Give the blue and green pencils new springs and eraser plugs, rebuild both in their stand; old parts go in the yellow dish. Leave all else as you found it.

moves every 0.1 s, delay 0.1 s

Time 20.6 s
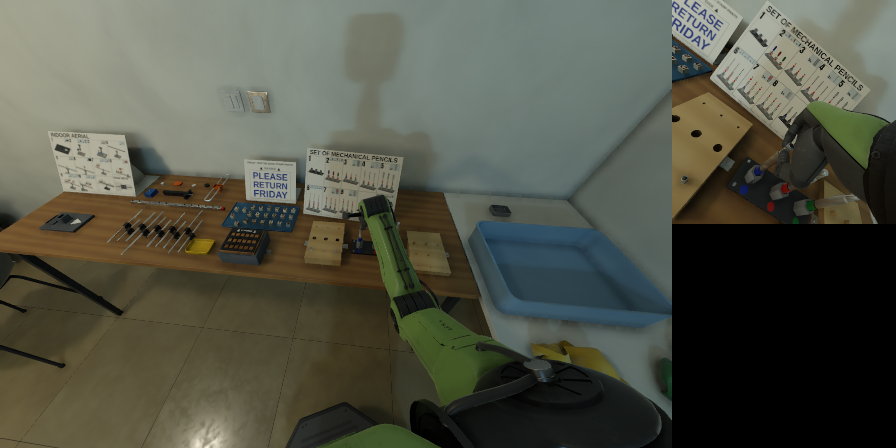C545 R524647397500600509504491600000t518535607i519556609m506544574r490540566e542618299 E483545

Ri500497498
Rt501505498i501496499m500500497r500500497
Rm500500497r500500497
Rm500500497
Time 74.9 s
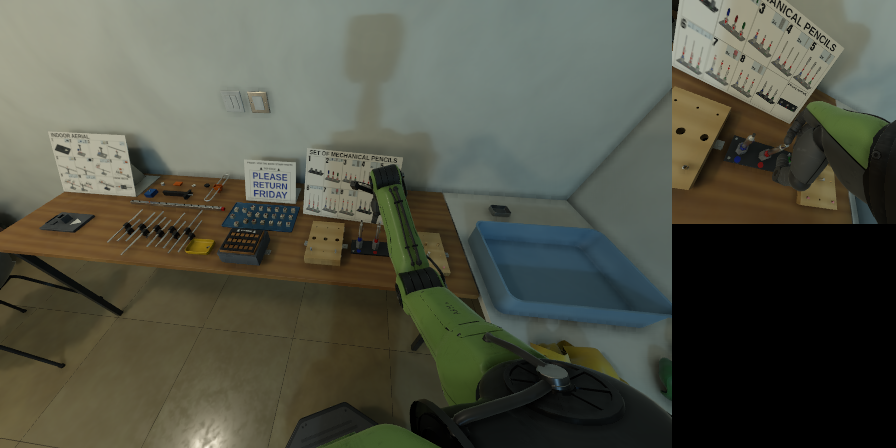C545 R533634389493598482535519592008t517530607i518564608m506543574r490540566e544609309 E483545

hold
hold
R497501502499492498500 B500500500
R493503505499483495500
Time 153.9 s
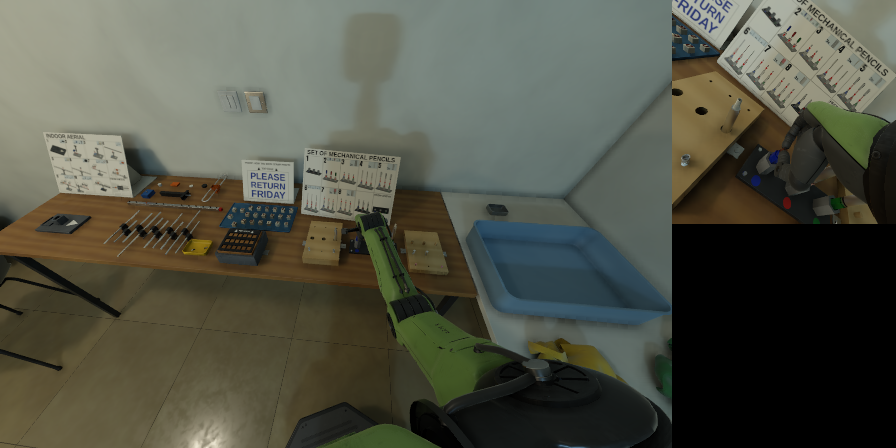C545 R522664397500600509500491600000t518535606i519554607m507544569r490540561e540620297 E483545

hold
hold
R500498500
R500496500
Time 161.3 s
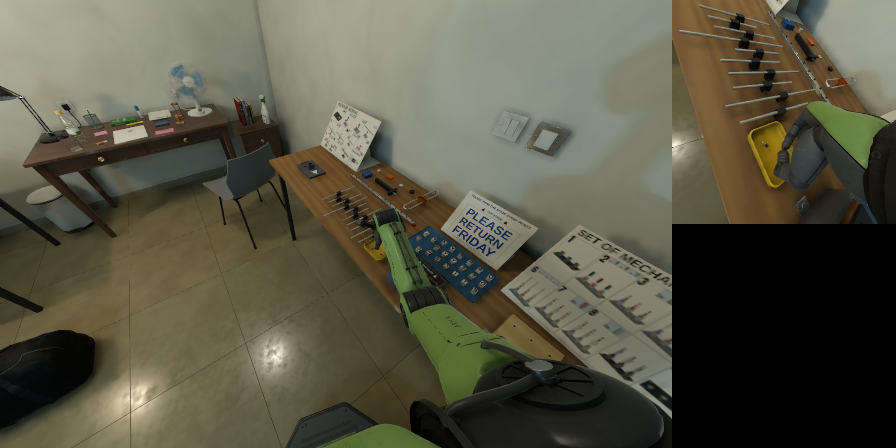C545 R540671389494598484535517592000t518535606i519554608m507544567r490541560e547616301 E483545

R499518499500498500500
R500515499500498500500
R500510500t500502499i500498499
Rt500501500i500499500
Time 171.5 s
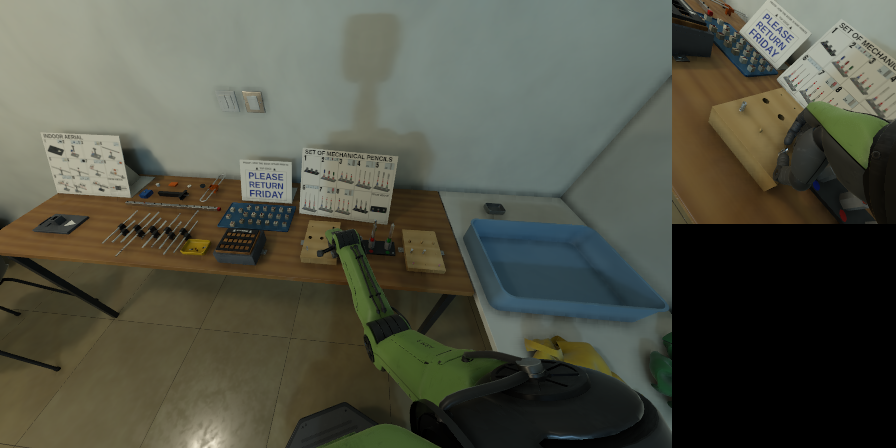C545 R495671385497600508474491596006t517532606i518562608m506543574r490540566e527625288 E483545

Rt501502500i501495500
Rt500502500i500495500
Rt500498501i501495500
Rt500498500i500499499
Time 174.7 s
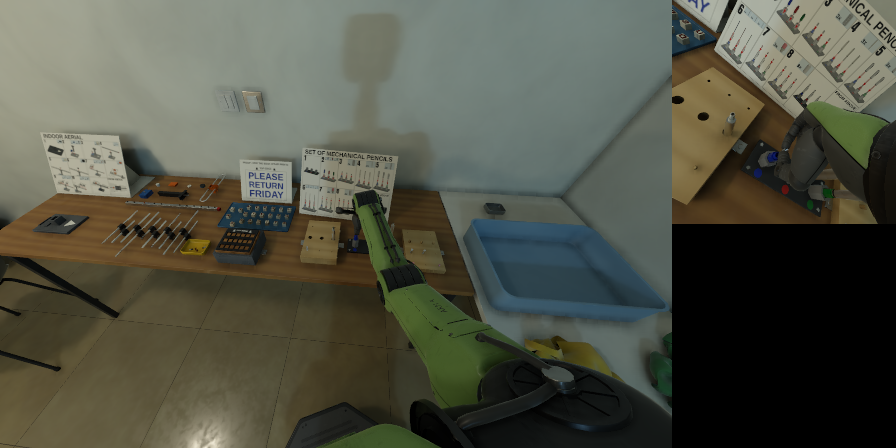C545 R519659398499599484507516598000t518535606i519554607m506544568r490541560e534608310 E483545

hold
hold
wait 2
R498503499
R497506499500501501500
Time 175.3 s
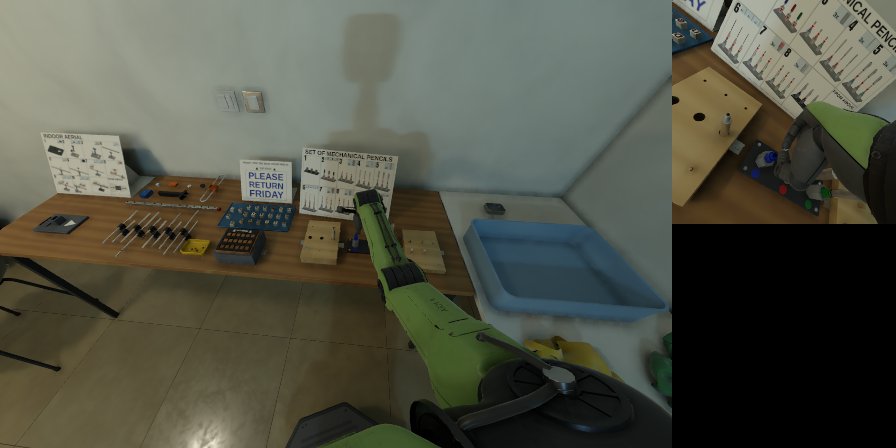C545 R520659399499599484508516598000t518535606i519554607m506544568r490541560e535608310 E483545

R498507499
R499505500
R500504500
R500503500
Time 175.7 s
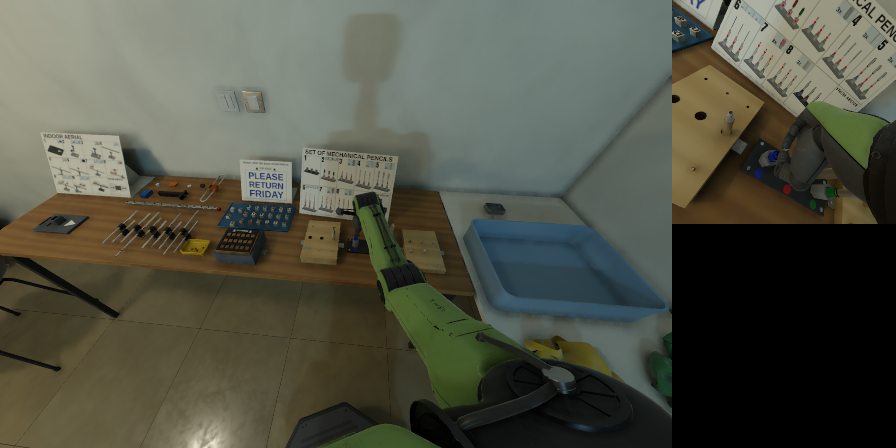C545 R519661398498599484508516598000t518535606i519554607m506544568r490541560e534608310 E483545

hold
R500501500
R500501500
R500501501
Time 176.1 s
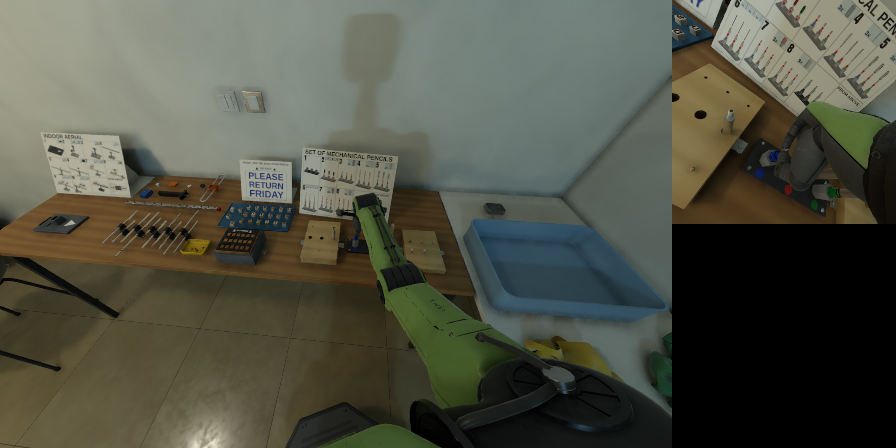C545 R519662398498599484508516598000t518535606i519554607m506544568r490541560e534608310 E483545

hold
R499501501501499500500
R499501499506497499500
R500501498512495499500
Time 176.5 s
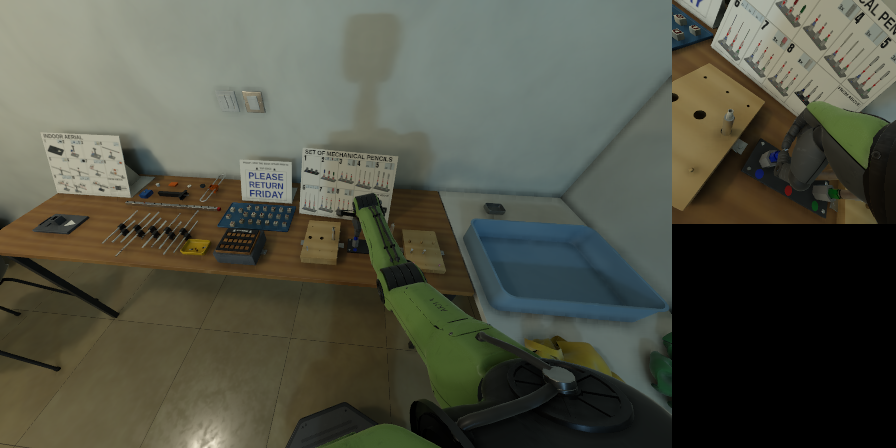C545 R519662399498599485508515598000t518535606i519554607m506544568r490541560e534608310 E483545

R500500497515494499500
R500500497514495500500
R499501498510496500500
R499502499506498500500
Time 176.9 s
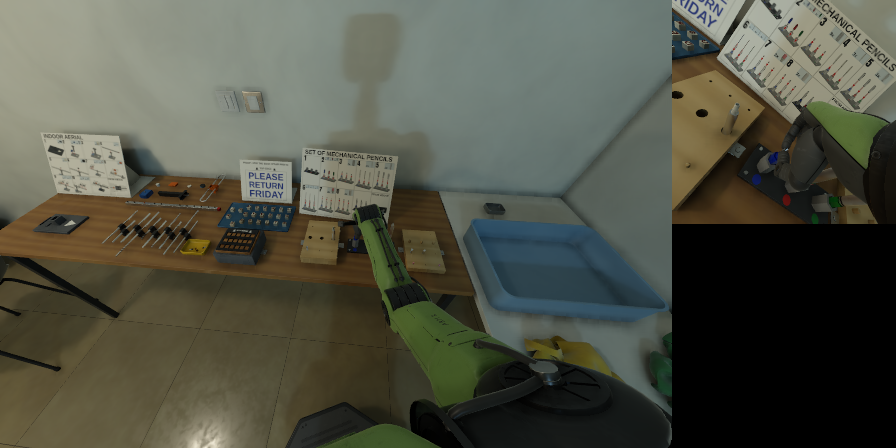C545 R519663399499600503500497600000t518535606i519554607m506544568r490541560e537617301 E483545

R499502500
R500503500t500502499
R500501500t500501500i500499500
Rt500499500i500501500
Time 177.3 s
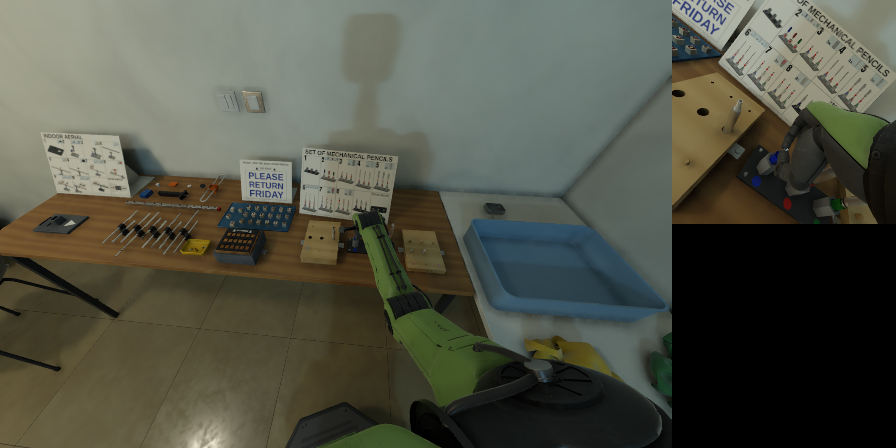C545 R519664399499600509498491600000t518535606i519554607m506544568r490541560e538619299 E483545

Rt500498500i500502500
Rt500496501i500504499
Rt500495501i499505500
Rt500496500i499508500m500500503r500499503
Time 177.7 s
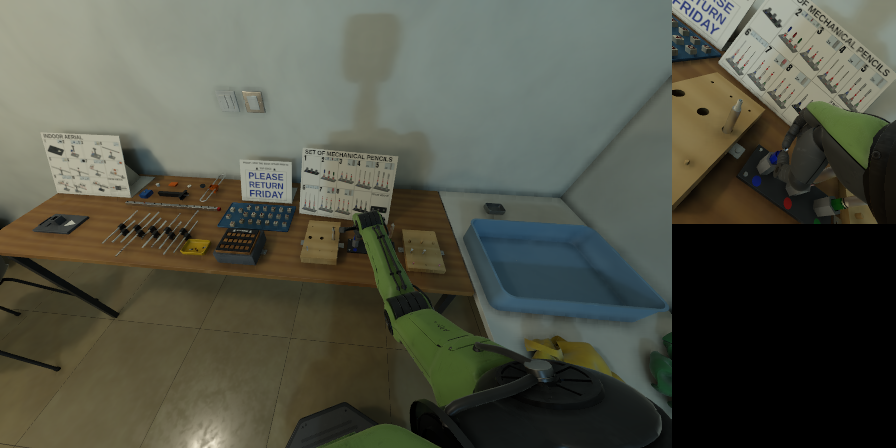C545 R519664399499600508499492600001t518533606i519556607m506544568r490541560e538619299 E483545

Rt500499499m500500505r500499504
Rm500500505r500499505
Rt500501500m500500504
Rr500500502
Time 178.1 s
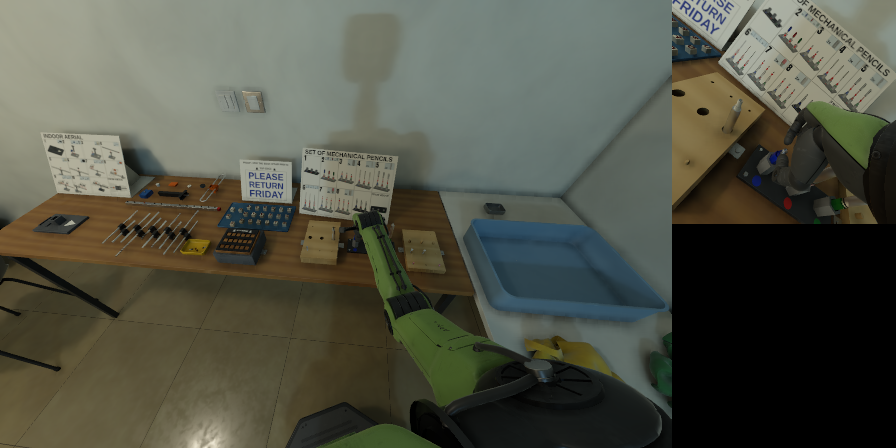C545 R519664399499600508499492600008t518530606i518563608m506543572r490540564e538619299 E483545

hold
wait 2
R500497500t500502499i500499499
R500495500t500503499i500497499m500500498r500500498
R500492500t500501500i500499500m499500500r500500501
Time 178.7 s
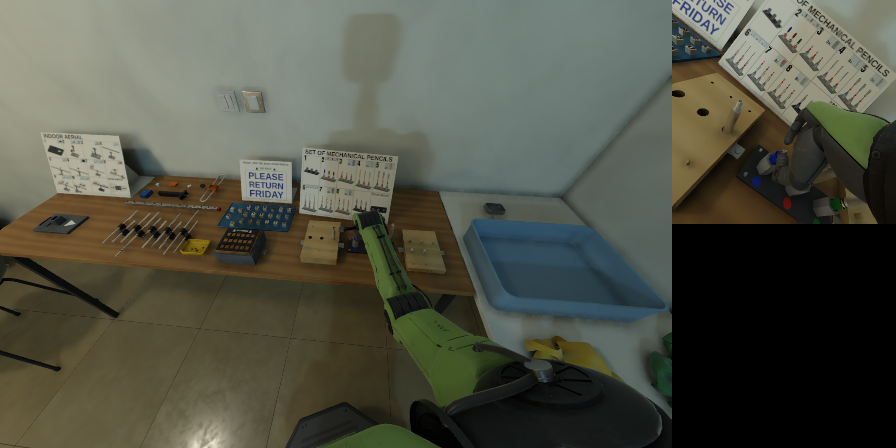C545 R519663399499600508499492600007t518531606i518563607m506543574r490540566e538619299 E483545

R500488500t500502500i500498500m500500498r500500498
R500483500t500499501i500501501m500500502r500500501
R498478500r500500501
R491473501500499500500m500500502
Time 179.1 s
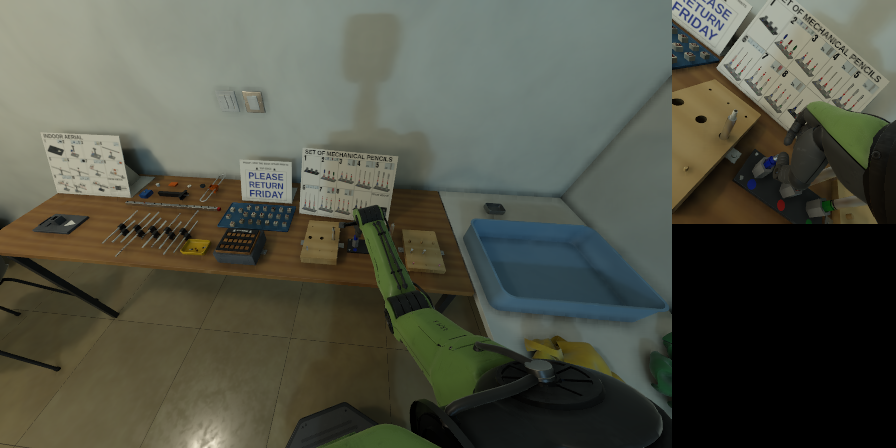C545 R519657399499600509499491600005t518532606i518562607m506543573r490540565e538618299 E483545

R483471502500496500500t500499500
R472480504500493499500
R466491505500490499500
R467499504500491500500
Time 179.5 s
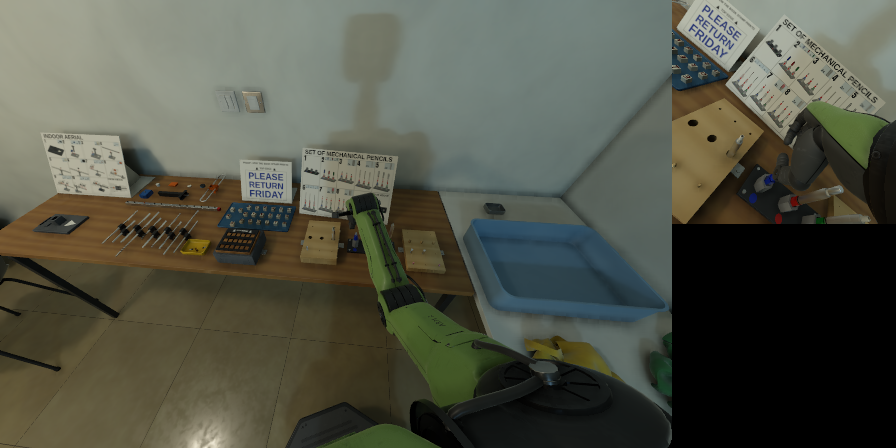C545 R511648400499600509491491599007t518531607i518563608m506543574r490540566e535616302 E483545

R473500504500493500500
R481500503500495500500
R487499502500497500500
R494500500
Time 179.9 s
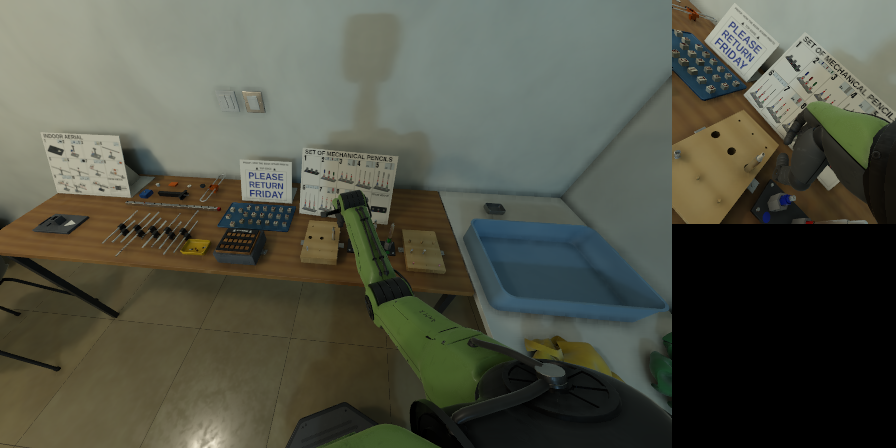C545 R501648401499600508482492598007t518531607i518563608m506543574r490540566e528613304 E483545

hold
hold
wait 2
R497505499500499500500
R494510499
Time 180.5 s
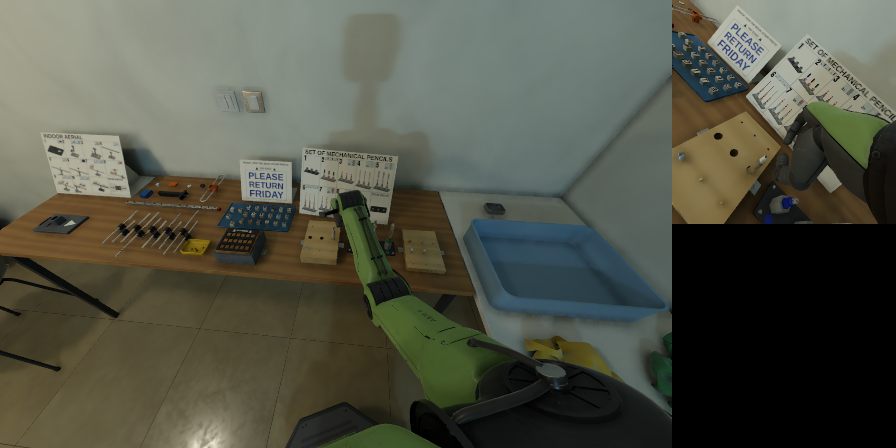C545 R500647401498600508481491598007t518531607i518563608m506543574r490540566e527613304 E483545

R493513498500498500500
R493511498500498500500
hold
R498502499
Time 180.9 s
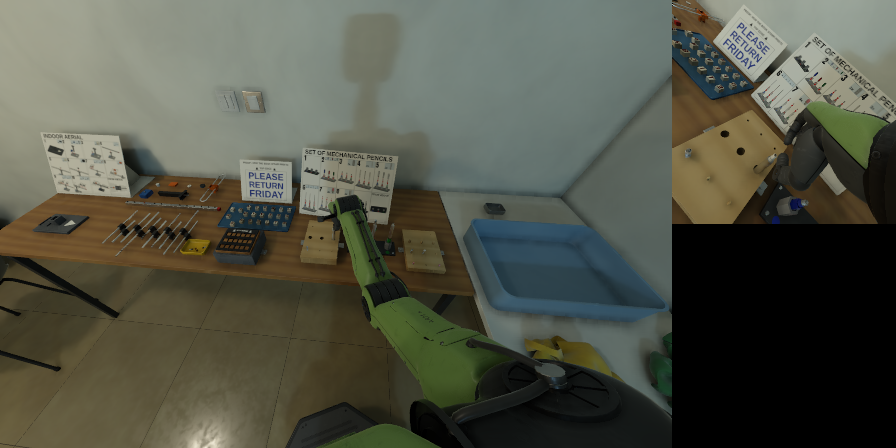C545 R497652401498600508479491597007t518531607i518563608m506543574r490540566e526613304 E483545

R500500500
hold
R500501500
R500506500
R500512500
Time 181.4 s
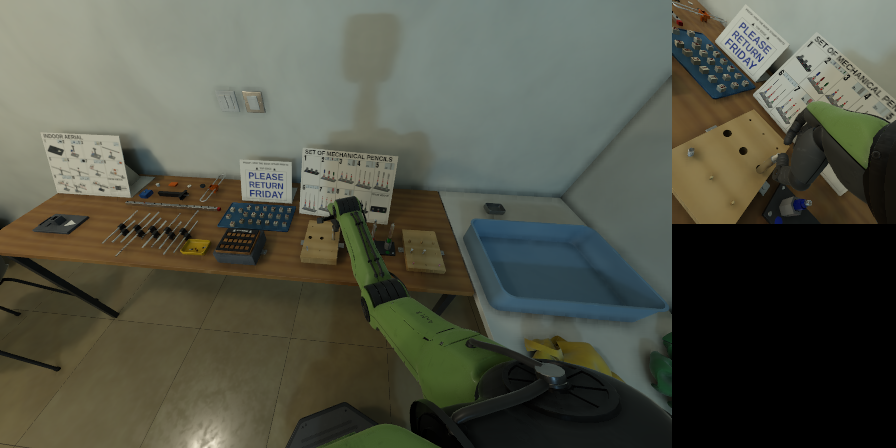C545 R497653401498600508479491597007t518531607i518563608m506543574r490540566e526613303 E483545

R500514500
R500511500
R500506500
hold
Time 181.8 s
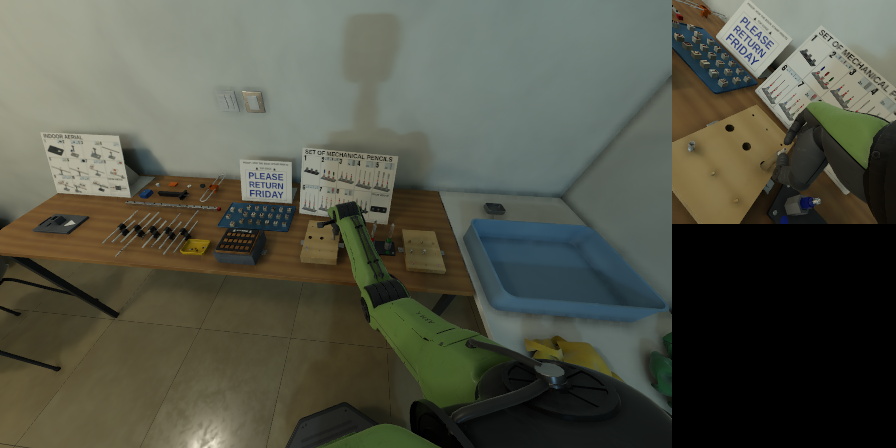C545 R497658401498600508479492597007t518531607i518563608m506543574r490540566e526614303 E483545

hold
Rt500504500i500496500
Rt500505500i500495500
Ri500495500
Ri501495500
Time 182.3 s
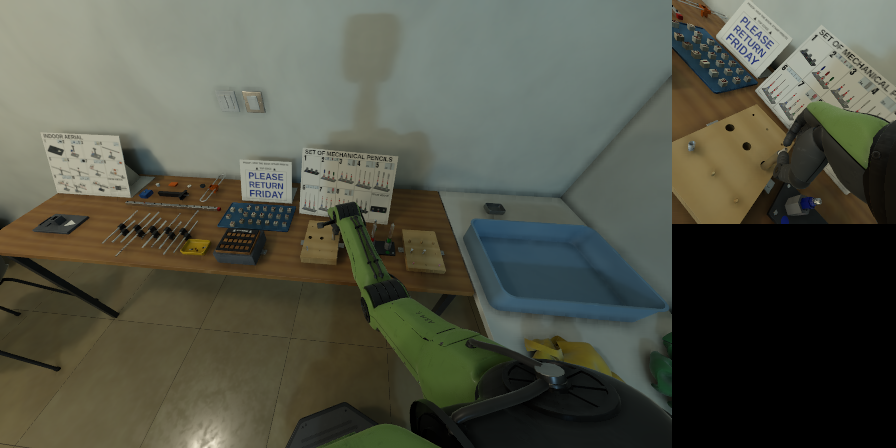C545 R497658401498600508479491597001t518535607i518559608m506543574r490540566e526613303 E483545

Ri501495500
Rt500501500i501495500
Rt500502500i501495500
Rt500500499i500499499m500500499r500500499
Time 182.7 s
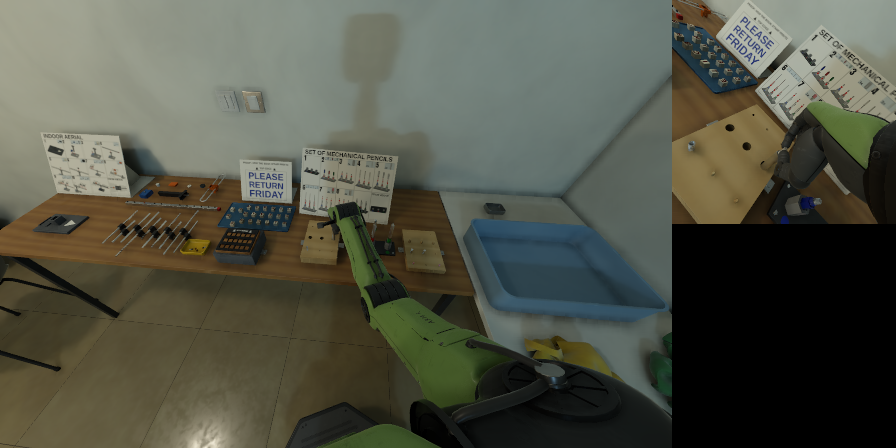C545 R497658401498600508479491597000t518536607i519555609m506543574r490540566e526613303 E483545

Rt500501498i500498498m500500497r500500497
Ri500498497
Rt501505498i501496498m500500497r500500497
Rm500500497r500500497
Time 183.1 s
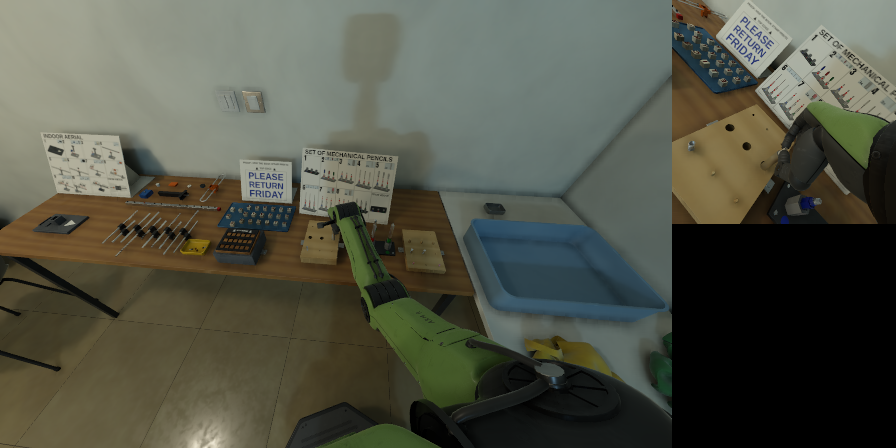C545 R497658401498600508479492597000t517536606i519554607m506543572r490540564e526613303 E483545

Rm500500497
Ri500496499m500500497r500500497
Rt500503499m500500497r500501498
Rm500500497r500501498
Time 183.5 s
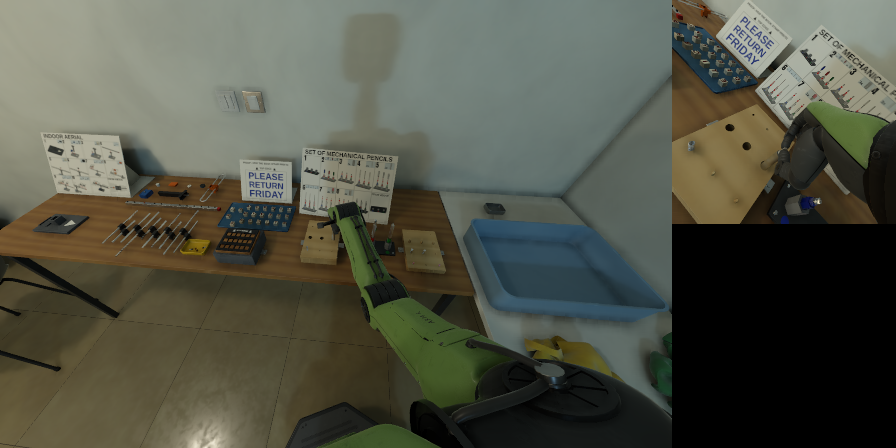C545 R497658401498600508479492597000t518537606i519554608m506543568r490540560e526614303 E483545

R500498500t501504498i501495497r500501498
R500496500m500501498r500501498
R500493500m500501498
R500490500
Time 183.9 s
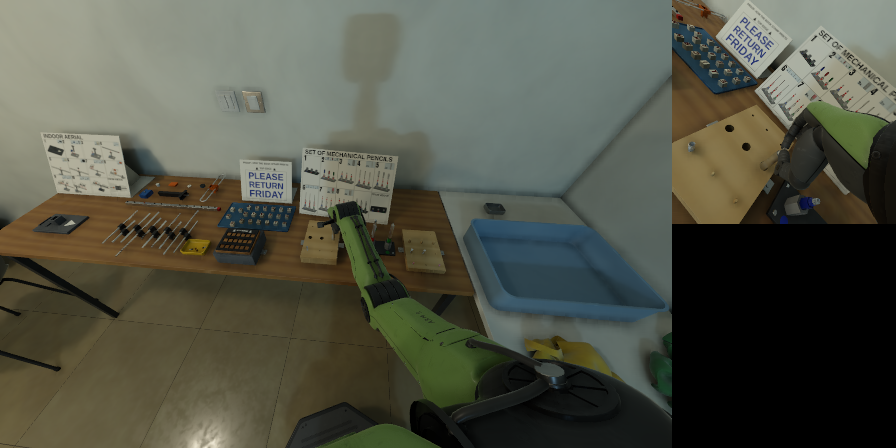C545 R497657401498600508479492597000t518537606i519553608m506544565r490542558e526613303 E483545

R500487500
R500485500r500501499
R499483500
R499481500
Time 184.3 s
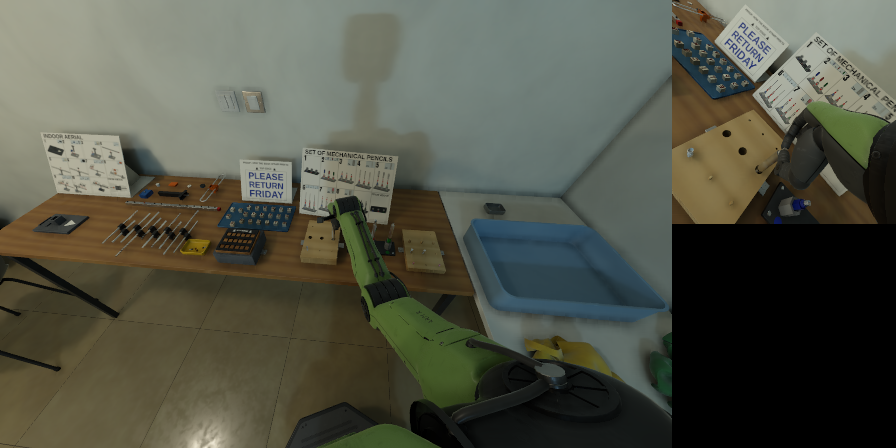C545 R497651401498600508479491597000t518536606i519553608m506544564r490542557e526613304 E483545

R500478500
R501475500
R507472500499502500500
R515471500498505500500
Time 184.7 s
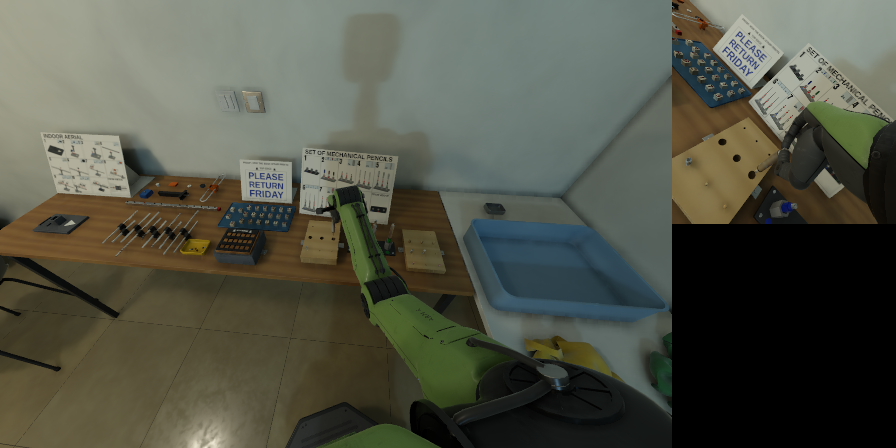C545 R497642401498600508479491597000t518536606i519553608m506544564r490543557e525612305 E483545

R524480503494508499500
R530491507489510499500
R532499509487512499500
R531501509488512499500
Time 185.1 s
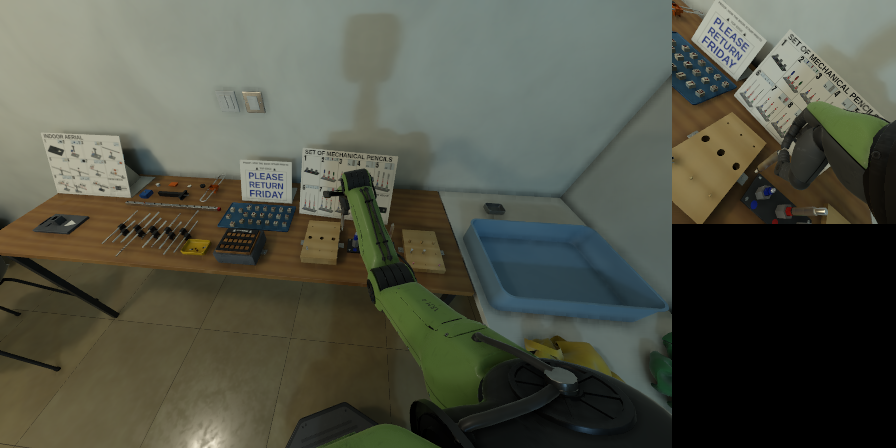C545 R508635402500600498492502600000t518536606i519553608m506544564r490543557e529607310 E483545

R528502506491511500500
R525501503495510500500
R521500500498508500500
R518499499499506500500
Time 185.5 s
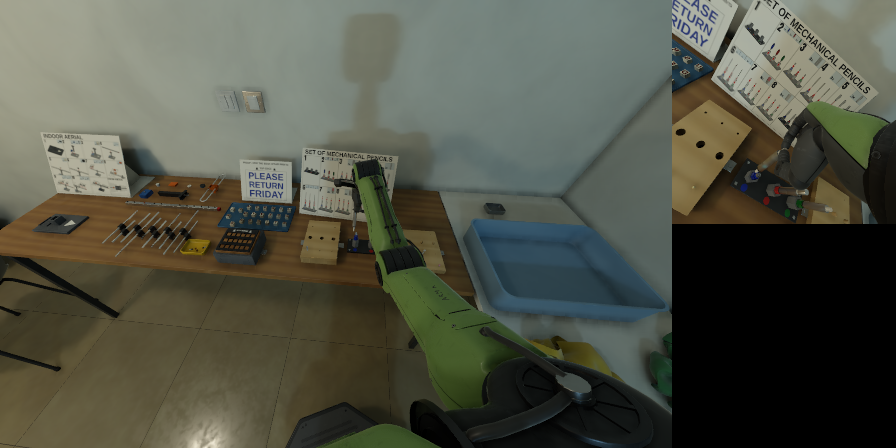C545 R519635404499599486508514599000t518536606i519553608m506544564r490543557e533600316 E483545

R513500499500504499500
R509500499500503500500
hold
hold
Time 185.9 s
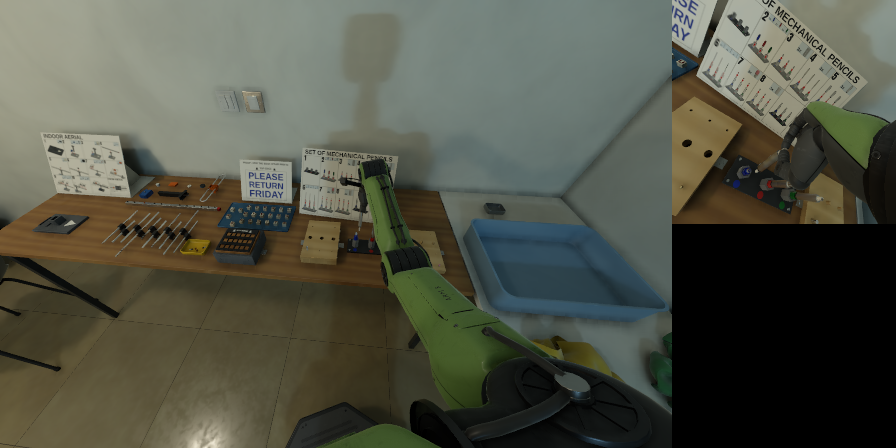C545 R524635404498599486513514598000t518536606i519553608m506544564r490543557e536600316 E483545

hold
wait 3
R499501500500499500500
R497502500
R496502499500499500500
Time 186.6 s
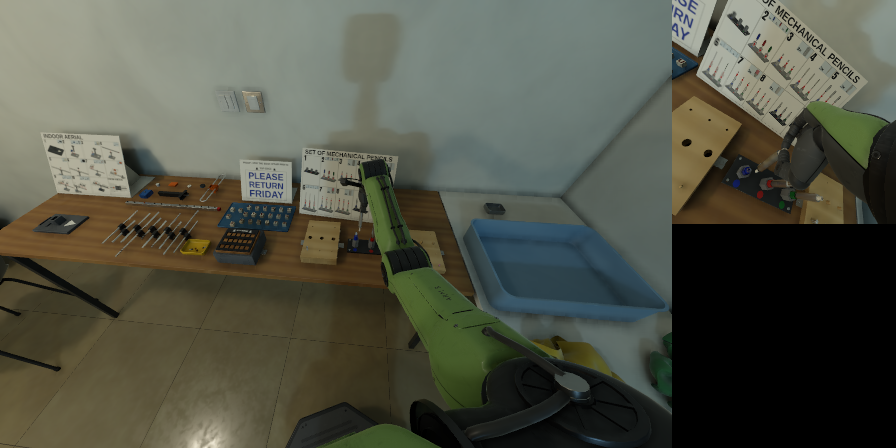C545 R523636403498599486513514598000t518536606i519553608m506544564r490543557e536600316 E483545

R496502499500498500500
R496503500
R495503500501498500500
R496502500
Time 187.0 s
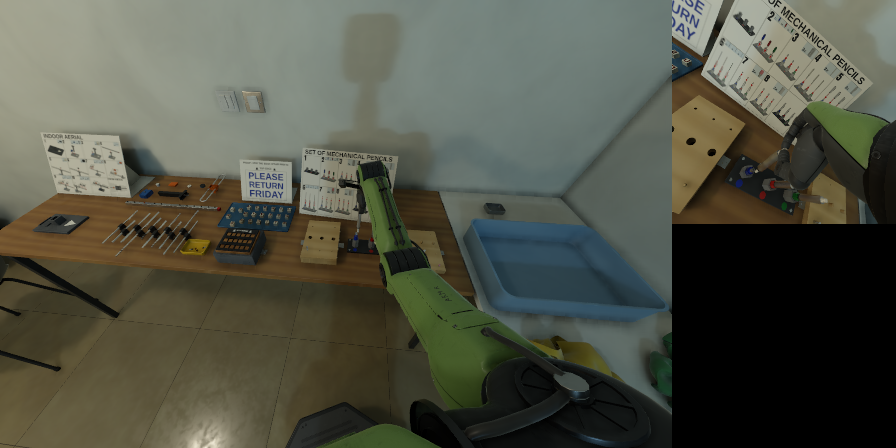C545 R522637403498599486511514598000t518536606i519553608m506544564r490543557e535601316 E483545

R497502499500499500500
hold
R499500500
hold
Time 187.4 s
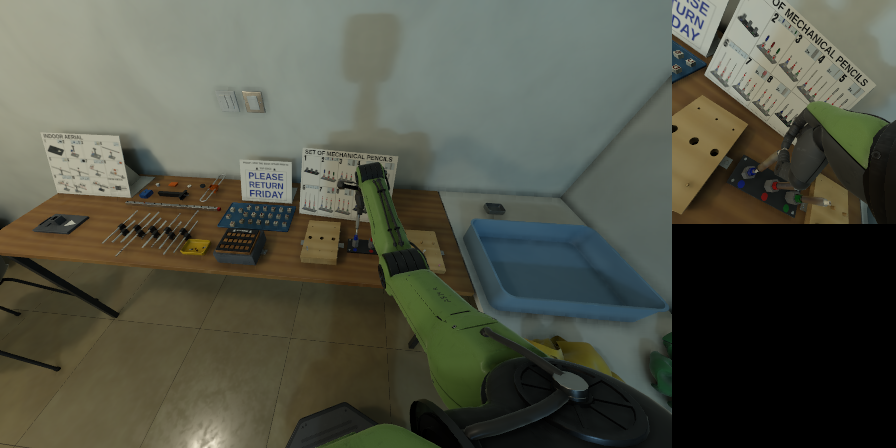C545 R521638403499599486509514599000t518536606i519553608m506544564r490543557e535601315 E483545

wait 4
R499501500
R499502500
R500502499
R500502499
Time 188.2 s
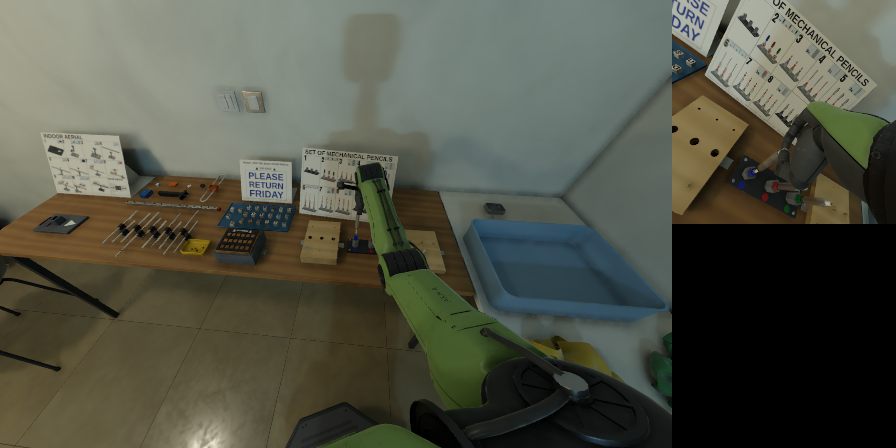C545 R520638403499599486509514599000t518536606i519553608m506544564r490543557e535601315 E483545

R500501500
R500501501
R500501501
R499501499502499500500
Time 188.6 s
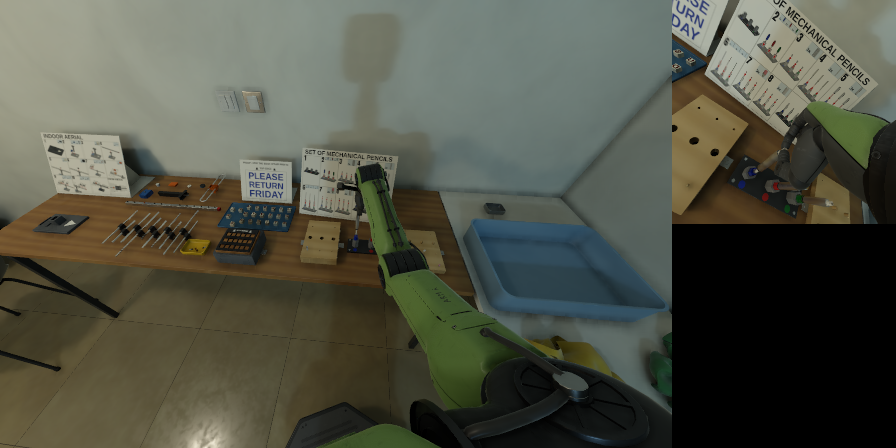C545 R521639403499599486509514599000t518536606i519553608m506544564r490543557e535601315 E483545

R499500496505497499500
R498500493507496499500
R498500493508496499500
R498500493508496499500
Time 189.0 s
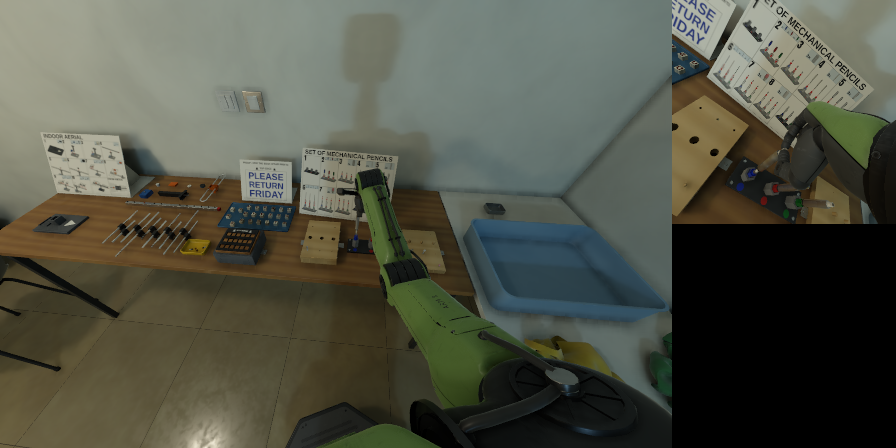C545 R520639402500600494505506600000t518536606i519553608m506544564r490543557e536606312 E483545

R498501493507496499500
R499501493507496499500
R499501493507496499500
R499502494506497499500
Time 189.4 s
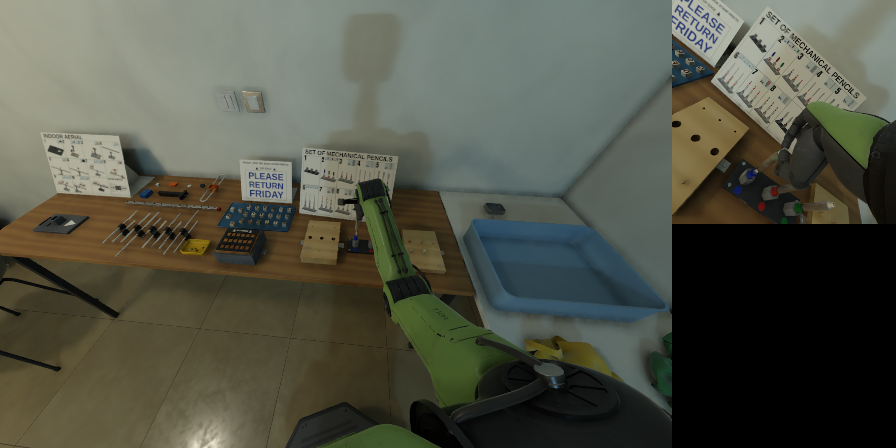C545 R520639399502600505499495600000t518536606i519553608m506544564r490543557e538613305 E483545

R499505497
R499506500
R499506501
R500506500500500500500
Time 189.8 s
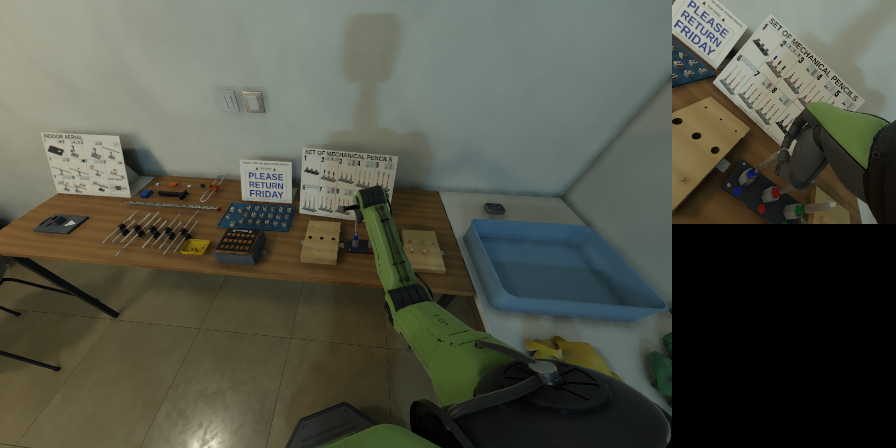C545 R520641399502600509497491600000t518536606i519553608m506544564r490543557e539616302 E483545

R500506499
R500506499
R500506500
R499506501
